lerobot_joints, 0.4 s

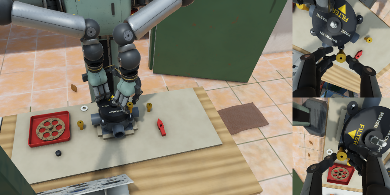R joints 114 21 -109 118 -71 15 168, 432 -63 156, -1 -1 -100, 95 30 -1, 22, tips 0 -19 145, 23 29 147, 0 20 147, -23 26 146. L joints 117 13 -115 90 -72 26 102, 552 55 194, 0 1 -100, -45 89 1, 21, tips 0 20 145, 23 -29 146, 0 -19 147, -23 -29 147. Torso joints 728. Base. Camera 1189 -75 930, -65 20 -73, 25 97 4
{"right_j1.pos": 114.0, "right_j2.pos": 20.5, "right_j3.pos": -109.4, "right_j4.pos": 117.8, "right_j5.pos": -70.9, "right_j6.pos": 15.2, "right_j7.pos": 168.4, "right_grip.pos": 17, "right_thumb_x.pos": 0.0, "right_thumb_y.pos": -19.3, "right_thumb_z.pos": 145.3, "right_index_x.pos": 23.0, "right_index_y.pos": 29.5, "right_index_z.pos": 146.5, "right_middle_x.pos": 0.0, "right_middle_y.pos": 20.1, "right_middle_z.pos": 147.2, "right_ring_x.pos": -23.0, "right_ring_y.pos": 26.3, "right_ring_z.pos": 145.7, "left_j1.pos": 116.7, "left_j2.pos": 12.7, "left_j3.pos": -114.9, "left_j4.pos": 90.0, "left_j5.pos": -72.1, "left_j6.pos": 25.9, "left_j7.pos": 102.3, "left_grip.pos": 17, "left_thumb_x.pos": 0.0, "left_thumb_y.pos": 19.7, "left_thumb_z.pos": 145.2, "left_index_x.pos": 23.0, "left_index_y.pos": -29.0, "left_index_z.pos": 146.1, "left_middle_x.pos": 0.0, "left_middle_y.pos": -19.1, "left_middle_z.pos": 147.0, "left_ring_x.pos": -23.0, "left_ring_y.pos": -29.4, "left_ring_z.pos": 146.6, "t1.pos": 728.1, "forward.pos": 0.0, "left.pos": 0.0, "turn_left.pos": 0.0}

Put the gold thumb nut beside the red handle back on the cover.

{"right_j1.pos": 114.1, "right_j2.pos": 20.6, "right_j3.pos": -109.4, "right_j4.pos": 117.8, "right_j5.pos": -70.9, "right_j6.pos": 15.3, "right_j7.pos": 168.5, "right_grip.pos": 19, "right_thumb_x.pos": 0.0, "right_thumb_y.pos": -20.3, "right_thumb_z.pos": 145.3, "right_index_x.pos": 23.0, "right_index_y.pos": 29.8, "right_index_z.pos": 146.5, "right_middle_x.pos": 0.0, "right_middle_y.pos": 21.5, "right_middle_z.pos": 147.4, "right_ring_x.pos": -23.0, "right_ring_y.pos": 26.7, "right_ring_z.pos": 145.8, "left_j1.pos": 114.2, "left_j2.pos": 13.1, "left_j3.pos": -114.6, "left_j4.pos": 89.9, "left_j5.pos": -71.6, "left_j6.pos": 23.9, "left_j7.pos": 107.1, "left_grip.pos": 5, "left_thumb_x.pos": 0.0, "left_thumb_y.pos": 13.5, "left_thumb_z.pos": 143.2, "left_index_x.pos": 23.0, "left_index_y.pos": -29.3, "left_index_z.pos": 146.1, "left_middle_x.pos": 0.0, "left_middle_y.pos": -9.0, "left_middle_z.pos": 144.2, "left_ring_x.pos": -23.0, "left_ring_y.pos": -29.7, "left_ring_z.pos": 146.1, "t1.pos": 728.1, "forward.pos": 0.0, "left.pos": 0.0, "turn_left.pos": 0.0}
